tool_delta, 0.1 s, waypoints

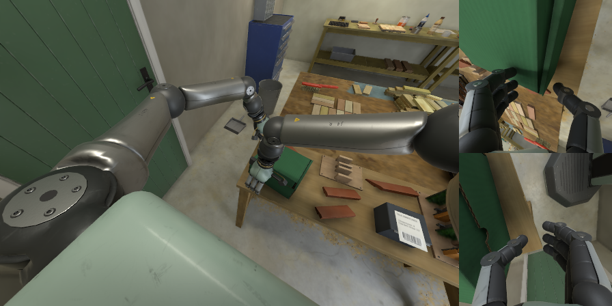R 117 585 307, -6 100 -4, -64 -7 -76, 24, tips 0 -22 145, 23 20 147, 0 20 147, -23 20 147. L 205 560 533, 48 87 -7, -69 43 58, 60, tips 0 40 145, 23 -39 147, 0 -38 147, -23 -38 147. Base. Camera 670, 0 78 63, 100 0 0

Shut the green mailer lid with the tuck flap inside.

R548501498510494495499t500500500i500500499m500500500r500500500 L509505511499500502501i500506500m500499500r500500500 B500500500
